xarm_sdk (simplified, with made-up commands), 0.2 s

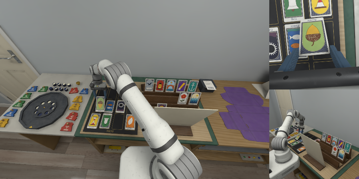R 549 420 112, -33 0 -95, 6 100 -2, 70. Base. Head 0 48. Camera 3 151 803, 67 0 -74, 0 -100 0
arm.set_servo_cartesian([548.9, 419.8, 112.1, -179.0, -19.0, 176.1])
arm.set_gripper_position(539)
base.move(0.0, 0.0, 0.0)
head.move(-0.1, 48.0)

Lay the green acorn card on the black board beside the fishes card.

arm.set_servo_cartesian([549.7, 442.5, 108.6, -179.4, -20.3, 176.2])
arm.set_gripper_position(532)
base.move(0.2, 0.0, 0.0)
head.move(0.1, 47.9)
